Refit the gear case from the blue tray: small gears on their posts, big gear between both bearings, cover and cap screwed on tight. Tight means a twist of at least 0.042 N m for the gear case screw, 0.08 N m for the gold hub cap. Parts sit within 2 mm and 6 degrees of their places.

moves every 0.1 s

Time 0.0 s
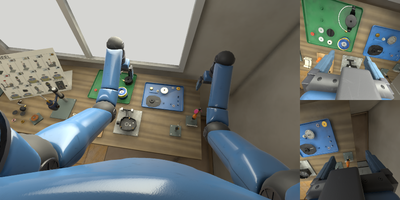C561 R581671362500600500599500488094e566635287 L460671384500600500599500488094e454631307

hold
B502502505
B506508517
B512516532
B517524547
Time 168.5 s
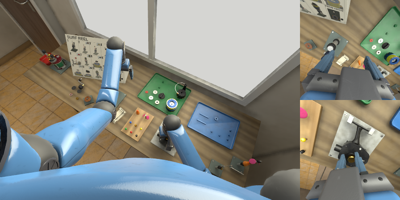C561 R525706302501600500600499510030e559650231 L460671384500600500599500488094e453631306

R499499481
R503499488
R509500496
R508500505
R503500513
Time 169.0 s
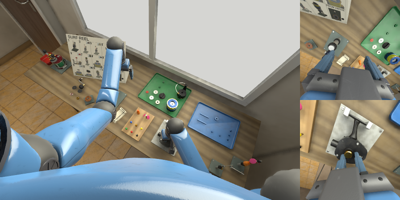C561 R528706299500600500599500510030e562650227 L460671384500600500599500488094e454631307

R502500517
R501500518
R497500512
R492500504
R492500494
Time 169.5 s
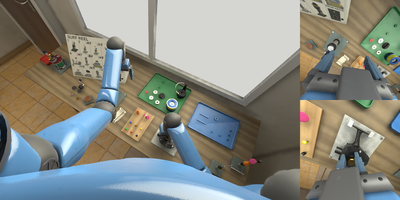C561 R525706305500600500600500510029e558650233 L460671384500600500599500488094e453631306

R497499486
R498499482
R499499482
R503499488
R509500496
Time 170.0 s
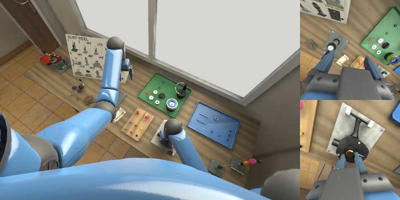C561 R526706298500600500600500510029e562650227 L460671384500600500599500488094e454631307

R508500505
R503500513
R502500518
R501500518
R497500512
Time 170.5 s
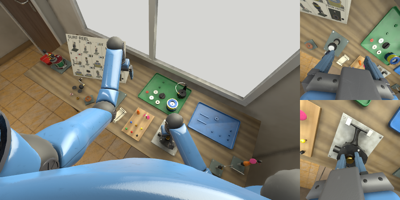C561 R527706305500600500600500510029e560650231 L460671384500600500599500488094e454631307

R492500504
R491500500
hold
hold
hold
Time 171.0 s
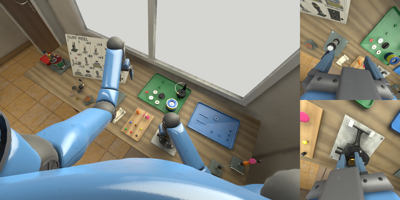C561 R524706305501600500600499510030e558650233 L460671384500600500599500488094e453631307

R498499492
R499499485
R499500481
R499500482
R504499488
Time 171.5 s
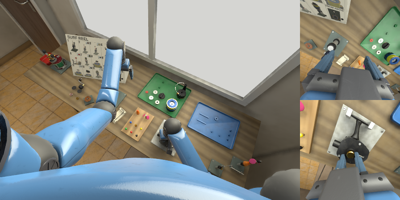C561 R525706298501600500600499510029e561650228 L460671384500600500599500488094e453631307

R509500497
R507500507
R503500514
R502500518
R501500518
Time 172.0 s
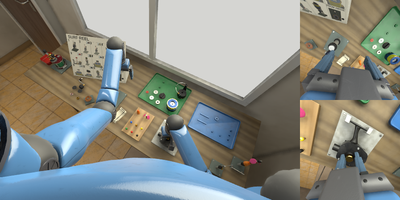C561 R527706304499600500599501510030e560650230 L460671384500600500599500488094e454631307

R496500511
R491500501
R492499492
R498499486
R498499482
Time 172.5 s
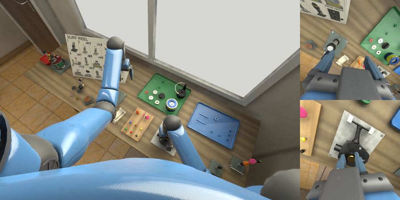C561 R525706301500600500600500510029e559650230 L460671384500600500599500488094e453631306

R499500482
R501500490
R503500499
R502500507
R501499511
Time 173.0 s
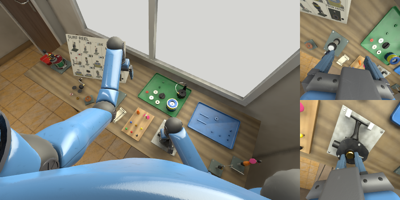C561 R526706301500600500600500510029e561650228 L460671384500600500599500488094e454631307

R500499508
hold
R500500500
R500500500500500500471
hold
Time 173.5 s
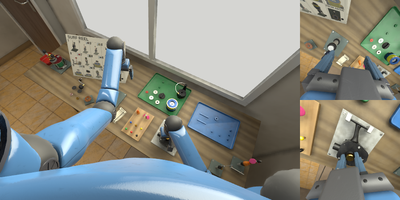C561 R526706302500600500600500510029e560650230 L460671384500600500599500488094e454631307

hold
hold
hold
hold
hold
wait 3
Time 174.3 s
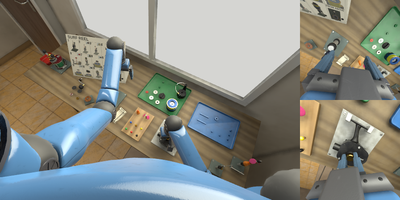C561 R526706302500600500600500510023e560650230 L460671384500600500599500488094e454631307

R500499499500523500500
R500499499500547500500
R500498499500554500500
R500498499500554500500
R500498499500554500500
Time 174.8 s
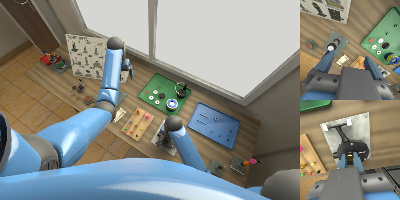C561 R526706302500600500579500438023e560650229 L460671384500600500599500488094e454631306

R500498499500554500500
R500498499500554500500
R500498500500555500500
R500499500500555500500
R500499500500555500500
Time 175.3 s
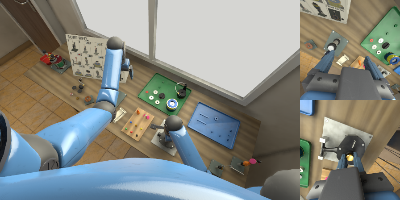C561 R526706302500600500487500401024e560650230 L460671384500600500599500488094e454631307

R500499500500555500500
R500499500500552500500
R500499500500533499500
hold
hold
